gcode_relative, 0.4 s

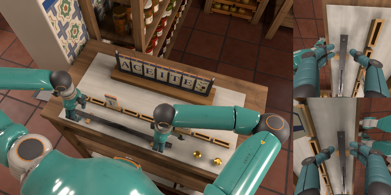R 336 -59 56, 1 0 -100, -100 0 -1, 38, tips 0 -28 146, 12 27 146, -12 28 147. L 335 312 55, 0 -1 -100, 100 -1 0, 38, tips 0 28 145, 12 -27 147, -12 -27 147. Base. Camera 27 -136 941, 46 20 -86, 36 -93 -2

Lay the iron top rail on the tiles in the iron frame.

T1 G91 G1 X0.6 Y-0.3 Z-17.9 A0.0 B0.0 C0.0 S24.0
T1 M100 (thumb) 0.0 5.0 0.0
T1 M100 (index) 0.0 -3.0 0.0
T1 M100 (middle) 0.0 -4.8 0.0
T2 G91 G1 X2.3 Y-1.7 Z-17.6 A0.0 B0.0 C0.0 S22.9
T2 M100 (thumb) 0.0 -5.0 0.0
T2 M100 (index) 0.0 4.7 0.0
T2 M100 (middle) 0.0 4.7 0.0
